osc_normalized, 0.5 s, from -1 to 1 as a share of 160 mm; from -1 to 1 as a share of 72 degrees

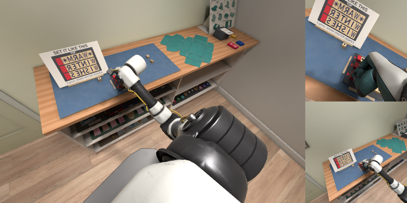R 519 -297 42, 8 20 -98, 97 -26 2, 0, tips 21 43 80, 18 43 123, 6 43 75, -10 40 66, -22 39 60. Base. Head -47 52. Camera 87 -57 568, 34 -45 -83, -73 -68 7

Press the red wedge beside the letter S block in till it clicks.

[-0.003, -0.001, -0.003, 0.000, 0.000, 0.000, 1.00, 0.000, 0.000, 0.000, -0.005, 0.021, 0.002, 0.000, 0.000, 0.000, 0.000, 0.000, 0.000, 0.000, 0.000, 0.000, 0.000, 0.000, 0.000, 0.000, 0.000]
